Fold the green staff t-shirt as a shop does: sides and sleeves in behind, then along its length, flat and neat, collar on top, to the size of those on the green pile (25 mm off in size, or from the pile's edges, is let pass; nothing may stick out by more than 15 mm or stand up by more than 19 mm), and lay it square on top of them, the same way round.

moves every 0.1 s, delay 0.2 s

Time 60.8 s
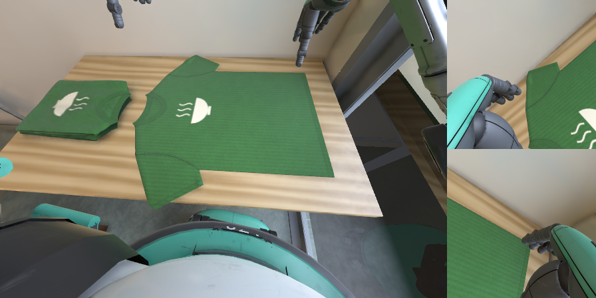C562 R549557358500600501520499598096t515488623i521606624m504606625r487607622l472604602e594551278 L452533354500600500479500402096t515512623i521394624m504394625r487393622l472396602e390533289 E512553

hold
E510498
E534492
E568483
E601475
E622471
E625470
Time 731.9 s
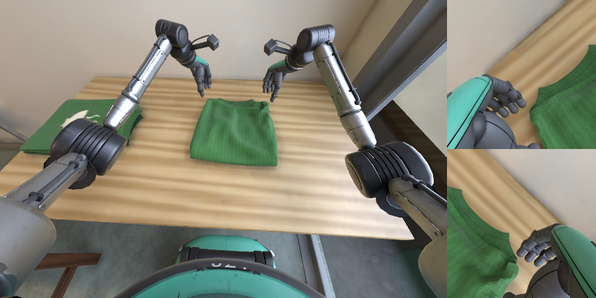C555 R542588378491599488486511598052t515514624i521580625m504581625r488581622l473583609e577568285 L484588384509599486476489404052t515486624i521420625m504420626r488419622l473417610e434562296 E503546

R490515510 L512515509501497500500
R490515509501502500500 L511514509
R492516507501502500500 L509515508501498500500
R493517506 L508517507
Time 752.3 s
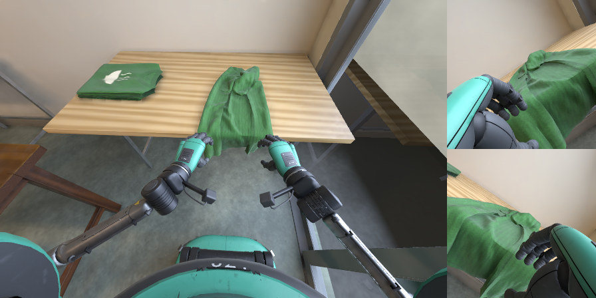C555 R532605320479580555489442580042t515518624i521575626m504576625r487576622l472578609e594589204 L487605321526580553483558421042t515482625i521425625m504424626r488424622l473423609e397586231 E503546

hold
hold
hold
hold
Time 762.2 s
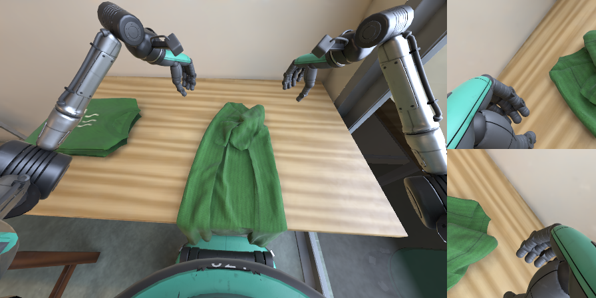C555 R554572359495600503462495592049t515515624i521579626m504580625r487580621l472582609e599568272 L474573362505600502451504413016t515469625i521437625m504439626r488437622l472436609e409565285 E503546

R487513519502501503500 L523515518503501497500t500495500i500505500m500506500r500505500l500505500
R488515518502500503500 L523516517503501497500t500495500i500505500m500506500r500505500l500505500
R489516517503501502500 L522518516503501497500t500495500i500506500r500505500l500505500
R489516515503501502500 L521519516503500498500t499495500i500506500r500505500l500504500
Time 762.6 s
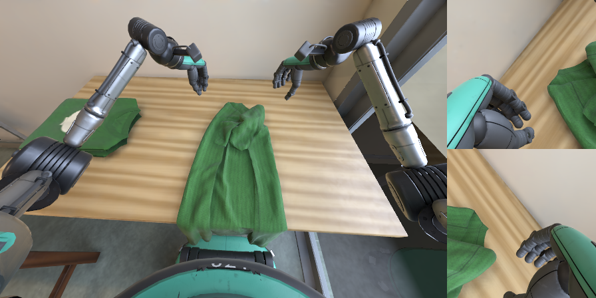C555 R548577368491599505463492593049t515515624i521579626m504580625r487580621l472582609e593570275 L483579370509599505450509414004t515463625i521443626m504446626r488443622l472442609e417567288 E503546

R488516514502501502500 L520519515503500498500t500494498i500504499m500502499r500504500
R489517512502500502500 L519518513503500498500t502481493i499510496m500505497
R490516511502501502500 L518519512503500498500t503472486i499515492m501507495
R492517509 L516519511503500498500t503475488i499514493m501506496
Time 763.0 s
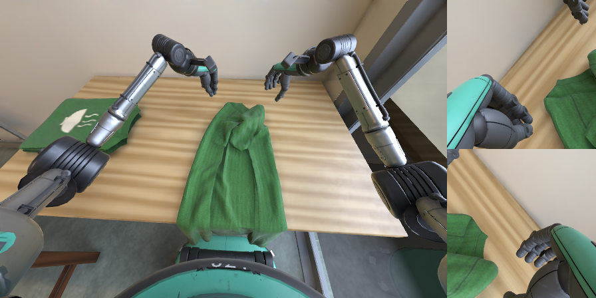C555 R543584374488599508465488593049t515515624i521579626m504580625r487580621l472582609e589572277 L492586376513599508450513414000t515458624i521448626m504450626r488448622l472447609e424569289 E503546

R492517508502501501500 L515519510503500498500t502486494i499509496m500503498
R492518507502500501500 L513519509504500498500t500496498i498504499m499501500
R493518506502501502500 L512520507504500498500t500501500i499502500m499500501
R494518505 L509520506503500499500
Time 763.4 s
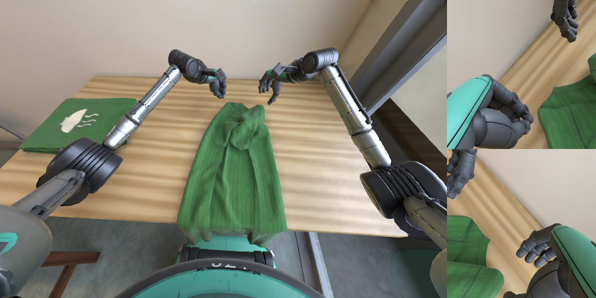C555 R540591378486599511466485593049t515515624i521579626m504580625r487580621l472582609e586574277 L499594381515598512450518415000t515454623i522447625m504451624r488449622l472447609e429572290 E503546

R496518504 L508520505502500499500t500500499
R496515503501500501500 L507517504502500499500t500499499i500502499
R497512502 L506515503502500499500m501500499
R498507500 L504508502502500499500
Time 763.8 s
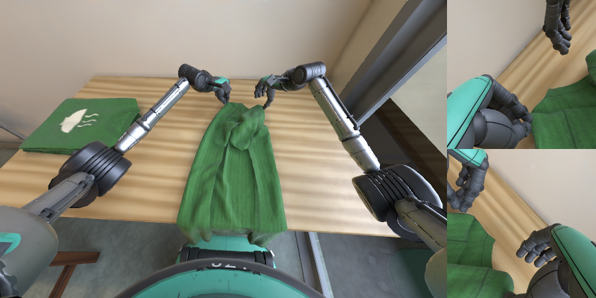C555 R538599380485598512467484593049t515515624i521579626m504580625r487580621l472582609e583576276 L503602384517597515451522416000t515457623i521447626m503451625r488449622l472447609e433574289 E503546

Lt502483493i499510496m501507497r500504500l500504500
Lt504469484i498518492m501511496
R500499500 Lt506463477i498522488m501513494
Lt506465478i498522488
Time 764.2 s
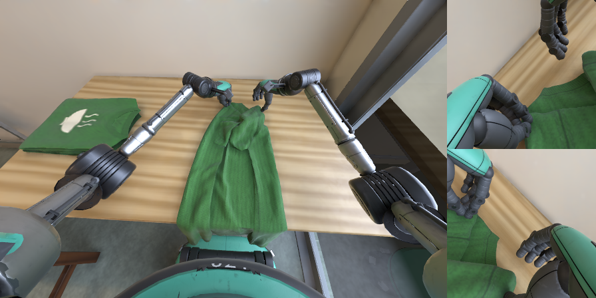C555 R537601381484598512467483593049t515515624i521579626m504580625r487580621l472582609e583577276 L504605385518597517451524416000t515455622i522448625m504452625r488451622l472449609e433575288 E503546

Li499524488
L500500499
Li498523488
hold
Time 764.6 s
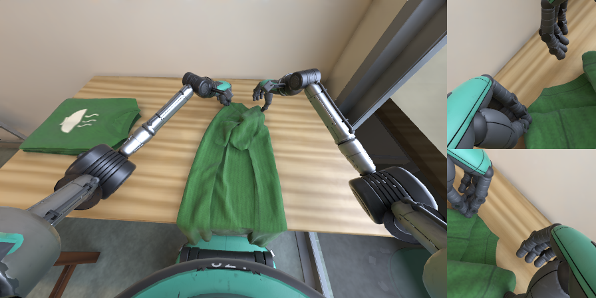C555 R537601381484598512467483593049t515515624i521579626m504580625r487580621l472582609e583577276 L504605385518597517451524416000t514451621i521447626m504453625r488453622l472451609e433575288 E503546

L499500500i497524488
hold
Li497523488
Lt506468480
hold
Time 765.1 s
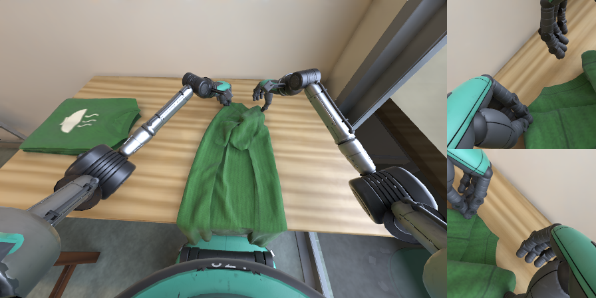C555 R537601381484598512467483593049t515515624i521579626m504580625r487580621l472582609e583577276 L504606384518597517451524416000t514450621i522448626m504453625r488453622l472451609e433575288 E503546

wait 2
R499501499498502499500 L500500500t506468479i497524488m502512493
R499502498496503498500 L501501499
R498504498493503498500 L501503499
R497505497492504498500 L501504499
R497504497492505497500 L500504499
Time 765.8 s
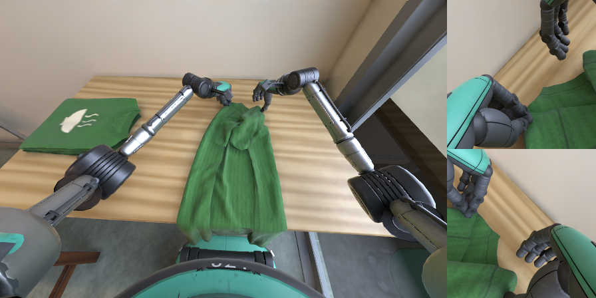C555 R537602380486599508469488594049t515515624i521579626m504580625r487580621l472582609e582576277 L504606384518597517451524416000t514450621i522447626m503453625r488453622l472451609e433575288 E503546

R497504497492504497500 L500503499
R498504498492504498500 L500503499
R498503498494503498500
R499502498497502499500
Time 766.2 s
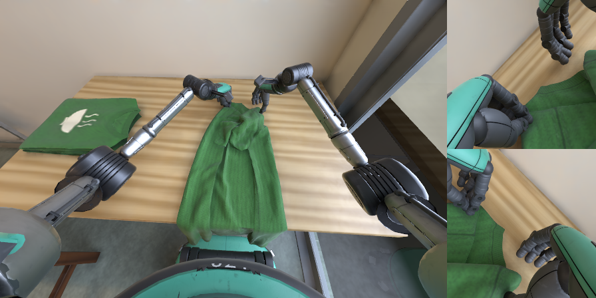C555 R536604379490599497475500597049t515515624i521579626m504580625r487580621l472582609e579574280 L505607384518597518451524416000t514450621i522447626m503453625r488453622l472451609e434576288 E503546

hold
R500500500
hold
hold
hold
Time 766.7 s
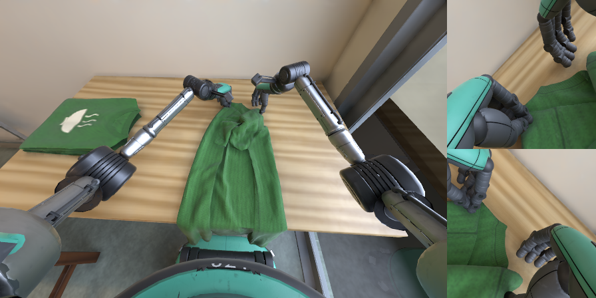C555 R535605378491599495477503597049t515515624i521579626m504580625r487580621l472582609e578574281 L505607384518597518451524416000t514450621i522447626m503453625r488453622l472451609e434576288 E503546

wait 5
Rt500502500i500499500m500499500r500499500
R500500499499500500500t500506500i500495500m500495500r500495500l500495500
R501500497
R501500496499500500500t500505500i500495500m500495500r500495500l500495500
R501500496499500499500t500504500i500494500m500495500r500495500l500495500
R500499497498500499500t500503500i500494500m500495500r500495500l500495500
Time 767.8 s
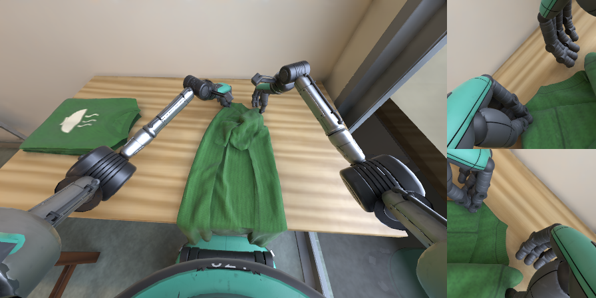C555 R536605377491599493477504597039t515520624i521574626m504575625r487575622l472577609e578574280 L505607384518597518451524416000t514450621i522447626m503453625r488453622l472451609e434576288 E503546

R500499497t500503500i500494500m500495500r500495500l500495500
R501500497t500504500i500494500m500495500r500495500l500495500
R501500497499500500500t500504500i500494500m500495500r500495500l500495500
R501500497498500500500t500504500i500494500m500495500r500495500l500495500
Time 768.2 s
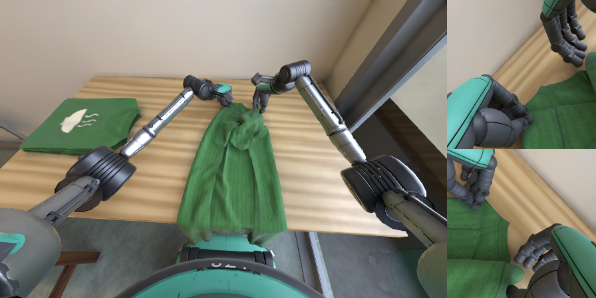C555 R536605376491599492477506597028t515524624i521567626m504568625r487569622l472571609e579574280 L505607384518597518451524416000t514450621i522447626m503453625r488453622l472451609e434576288 E503546

R500499497t500504500i500494500m500495500r500495500l500495500
R501500496499500500500t500504500i500494500m500495500r500495500l500495500
R501500496499500500500t500504500i500494500m500495500r500495500l500495500
R501500496t500505500i500493500m500494500r500495500l500495500
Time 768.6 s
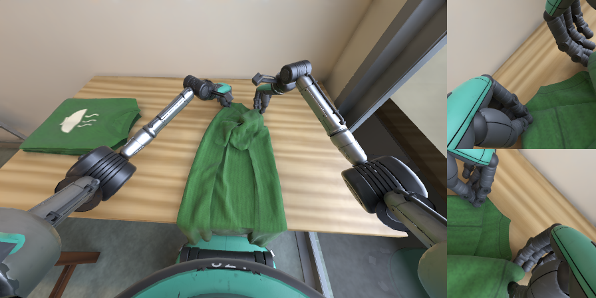C555 R536605374491599490477508597017t515529624i521560626m504562626r487562622l472564609e579574280 L505607384518597518451524416000t514450621i522447626m503453625r488453622l472451609e434576288 E503546

R501500497498500499500t500505500i500493500m500494500r500495500l500495500
R501500497t500505500i500492499m500494500r500495500l500495500
R500500497t500506500i500492498m500494500r500495500l500495500
Rt500506500m500494500r500495500l500494500
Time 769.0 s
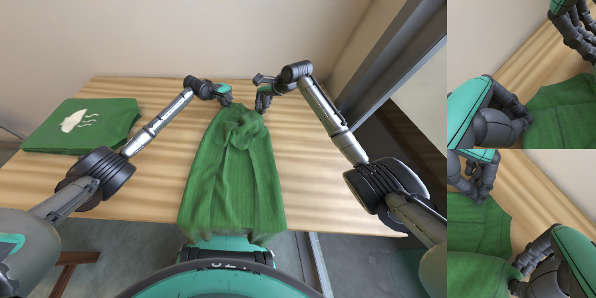C555 R537605373492599488477510597006t515533625i521553626m504556626r487556622l472558609e579574280 L505607384518597518451524416000t514450621i522447626m503453625r488453622l472451609e434576288 E503546

Rt500507499m500493499r500495500l500494500
Rt500505499i499497499m500498499r500494500l500494500
Rt502521493i498489496m501494497
Rt505536483i497480490m501490494
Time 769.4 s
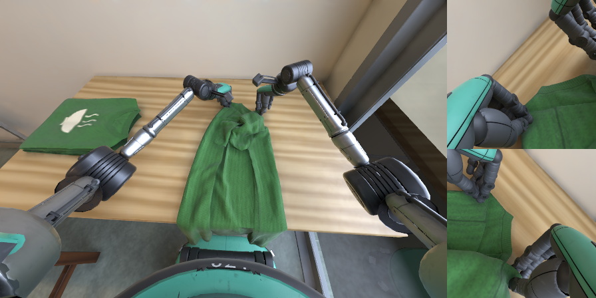C555 R537605372492599488477510597001t514534626i522550626m504551626r487550622l472551610e580574279 L505607384518597518451524416000t514450621i522447626m503453625r488453622l472451609e434576288 E503546

Rt507545474i497474486m501487492
hold
hold
hold
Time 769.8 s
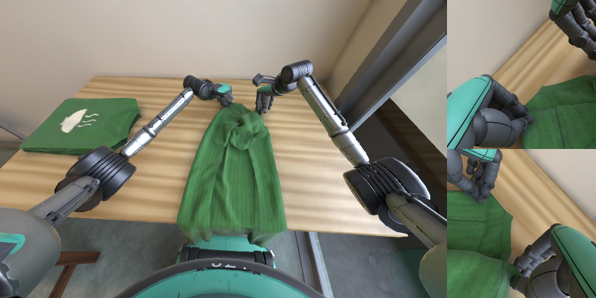C555 R537605372492599488477510597000t515537625i522551626m507551626r487547622l472549609e580574279 L505607384518597518451524416000t514450621i522447626m503453625r488453622l472451609e434576288 E503546

Rm497487493
hold
hold
hold
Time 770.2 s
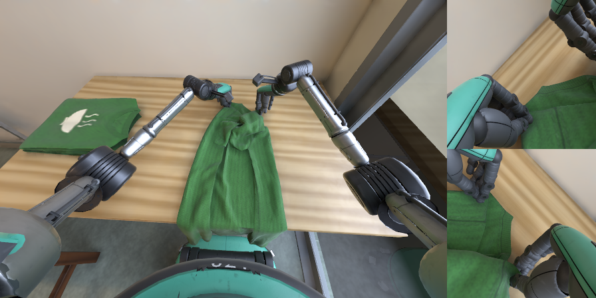C555 R537605372492599488477510597000t515538624i521551626m504551626r487547622l472549609e580574279 L505607384518597518451524416000t514450621i522447626m503453625r488453622l472451609e434576288 E503546

Rt507542475
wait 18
R501498501 L499503501
R502496503501500501500 L497503503500499500500
R503494504502500501500 L495503504500498500500
R503494504503500501500 L494502505
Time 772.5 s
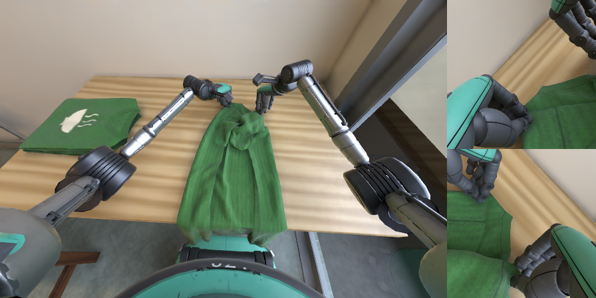C555 R537604373492599488477510597000t514538624i521551626m503550626r487547622l472549609e580574280 L504607385518597518451524416000t514450621i522447626m503453625r488453622l472451609e434576288 E503546

R502493505504500500500 L494502506500498500500
R502493506504500500500 L493502507500498500500
R503492507504500501500 L493502507501498499500
R504493507504501501500 L492502507501498499500m502511494
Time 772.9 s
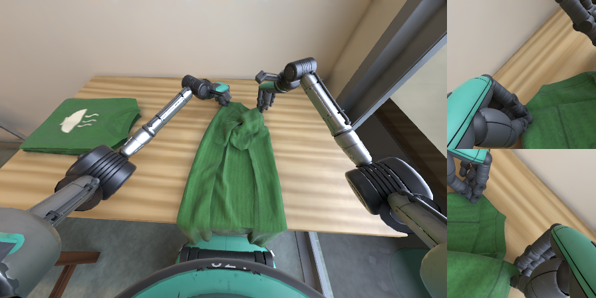C555 R538601375491599493477505597000t514538624i521551626m503550626r487547622l472549609e581574280 L502608387518597518453525415000t514450621i522447626m503453625r488453622l472451609e434575288 E503546

R504493507504501501500 L491502507501497500500
R504494507504500501500 L490502508501497500500
R504494508505500501500 L490502508501497500500
R504496509505501501500 L490502508501497500500
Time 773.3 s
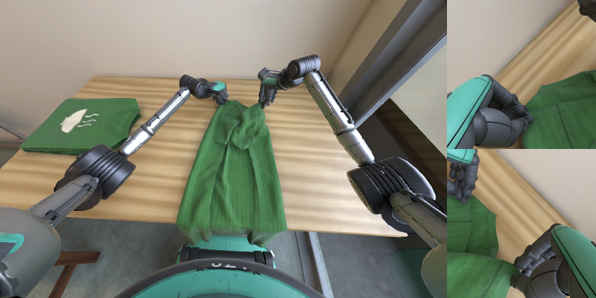C555 R539598378490599499477499597000t514538624i521551626m503550626r487547622l472549609e581574280 L499608390518596520457526414000t514450621i522447626m503454625r488453622l472451609e433575288 E503546

R504497508505501501500 L490502507501497500500m502511494
R505499508505501502500 L489502507501497499500
R505499509506501502500 L489501506501496499500
R505499509506501501500 L489502506501496500500
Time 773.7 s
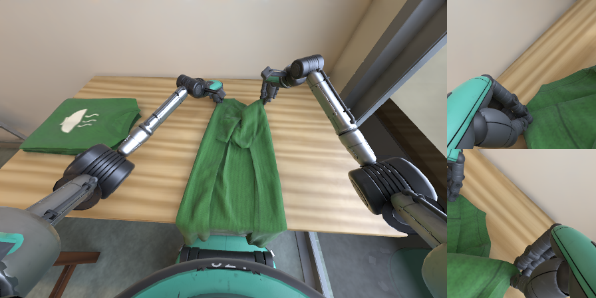C555 R541597382488599506479491597000t514538624i521551626m503550626r487547622l472549609e582574279 L495608392518596522460528413000t514450621i522447626m504454625r488453622l472451609e433575288 E503546

R504499509505501501500 L490502506501497500500
R505499510505501501500 L490501506501497500500
R504499510505501501500 L489502505501497500500
R504499509505501501500 L489502505502497500500
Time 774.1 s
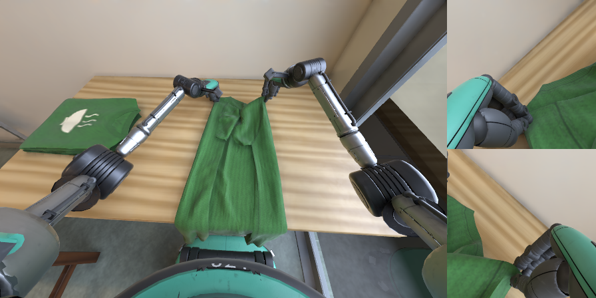C555 R543597386486598514480484597000t515538624i521551626m503550626r487547622l472549609e582574278 L491608395518595525465529411000t514450621i522447626m504454625r488453622l472451609e432575288 E503546

R504499508505501501500 L490501504502497499500
R504500509505501501500 L491501504501497499500
R504500509505502500500 L491502504501497500500
R504500508504502500500 L491502504501497500500
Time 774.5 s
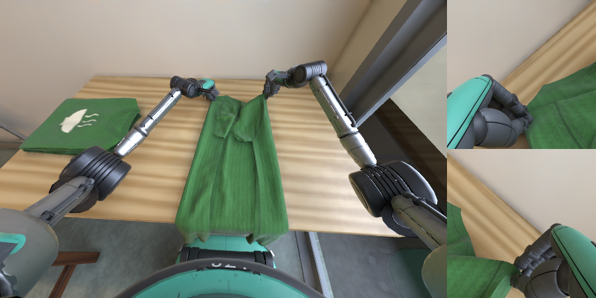C555 R545596389485597521482477596000t515538624i521551626m503550626r487547622l472549609e582575278 L487608397518595527469532411000t514450621i522447626m504454625r488453622l472451609e431575287 E503546

R503500507504501501500 L492501502501497500500
R503500506504501501500 L493501502501498500500
R502500506 L494501502501498500500t506468479
R502500505503501500500 L495501502
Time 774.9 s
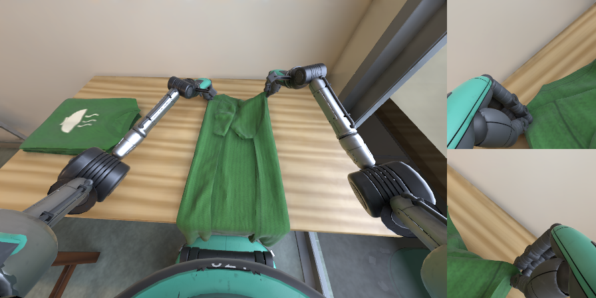C555 R546596393485595526484471594000t515538624i521551626m503550626r487547622l472549609e582575278 L484608398516594530472533410000t514450621i522447626m504454625r488453622l472451609e430576287 E503546

R501500503 L497501501501499500500
hold
hold
hold
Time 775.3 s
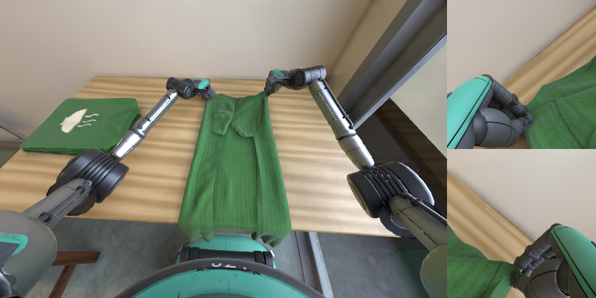C555 R547596394485595529484469594000t515538624i521551626m503550626r487547622l472549609e581576278 L483608398516594531473534410000t514450621i522447626m504454625r488453622l472451609e429576286 E503546

hold
hold
hold
hold
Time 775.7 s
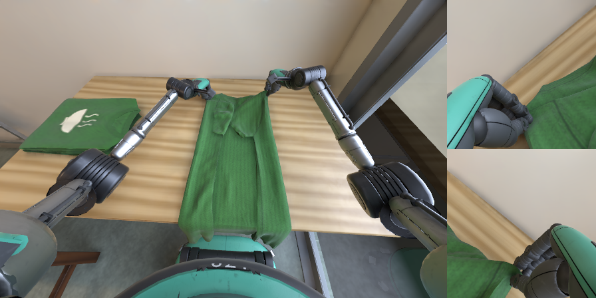C555 R547596394485595529484469594000t515538624i521551626m503550626r487547622l472549609e581576278 L483608398516594531473534410000t514450621i522447626m504454625r488453622l472451609e429576286 E503546

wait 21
R500497501 L500501501500499501500
R500495501 L500501502501498502500
R500492501 L501501503502497503500
R500491501 L501501504503497504500
R500490502501500501500 L501501505503497505500
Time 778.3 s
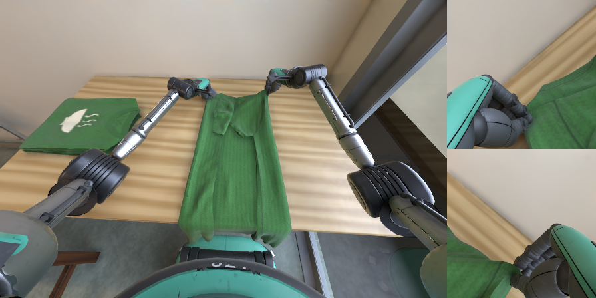C555 R547595394485595529484469594000t515538624i521551626m503550626r487547622l472549609e582575278 L483608399513594533475535410000t514450621i522447626m504454625r488453622l472451609e430576287 E503546

R500490503 L500501505503497504500
R500490504501500500500 L500501506502497503500
R499491504502500500500 L500502506502498501500
R499492504 L499502507502499500500
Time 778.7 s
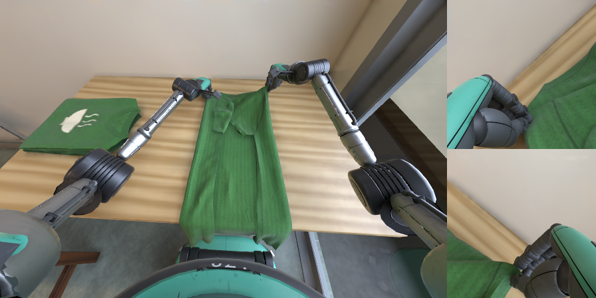C555 R547590395484594530485468593000t515538624i521551626m503550626r487547622l472549609e581574279 L483608401507593537477537410000t514450621i522447626m504454625r488453622l472451609e433577287 E503546

R499493505502500500500 L499502508502499500500
R499493506502500500500 L499502508502499500500
R499494506502500500500 L499502508503499499500
R499494507502500501500 L498502509503499499500
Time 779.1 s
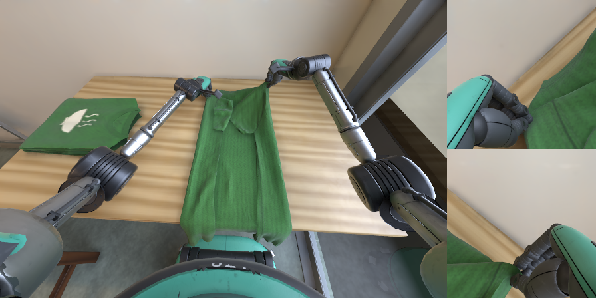C555 R546588397484593533485465592000t515538624i521551626m503550626r487547622l472549609e581573281 L482608404506592539478540411000t514450621i522447626m504454625r488453622l472451609e435576288 E503546

R499495508502500501500 L499502509
R499495509503500500500 L499502509502499500500
R498494510503501500500 L499502509503499500500
R498495510503501500500 L498502510503499499500
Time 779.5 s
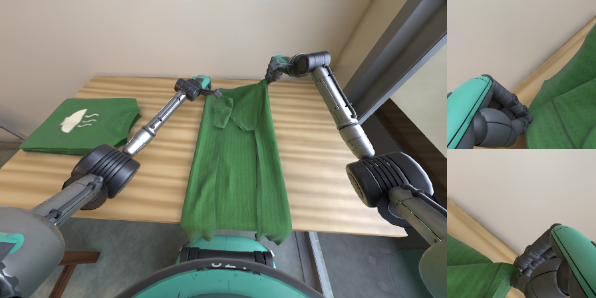C555 R546585400483592535485462591000t515538624i521551626m503550626r487547622l472549609e579571282 L482608408506590543479543412000t514450621i522447626m504454625r488453622l472451609e437575289 E503546

R498496510503501501500 L498502510503499499500
R499497511503501501500 L498502509
R498496512504501500500 L499502509502500500500
R497497512503501500500 L499502509503500499500
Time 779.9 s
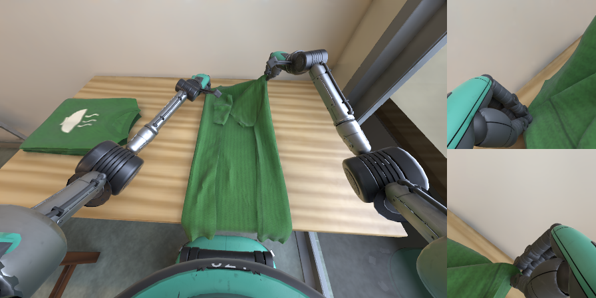C555 R545583405483590539486458590000t515538624i521551626m503550626r487547622l472549609e577570284 L481608411507588546481547414000t514450621i522447626m504454625r488453622l472451609e439573291 E503546

R498498511503501500500 L499502509503500499500
R498498511503501501500 L498502509
R498499511503500501500 L499502508502500500500
R498500511503500500500 L499502507
